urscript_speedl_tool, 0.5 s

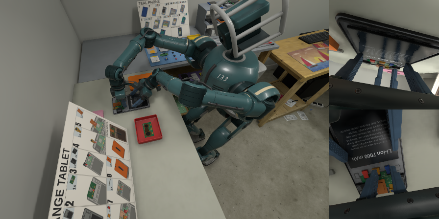R -232 635 541, 0 100 1, 25 1 -97, 26. L -184 642 573, -72 66 -20, 26 0 -97, 86. Base. Camera 1516, -1 79 61, 100 1 0

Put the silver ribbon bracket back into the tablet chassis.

speedl(in_tool([0.004, -0.199, -0.016, 0.00, 0.01, 0.00]), a=5) # right
rq_move(144) # right
speedl(in_tool([0.000, 0.000, 0.000, 0.00, 0.00, 0.00]), a=5) # left
rq_move(55) # left
set_base([0.000, 0.000, 0.000])
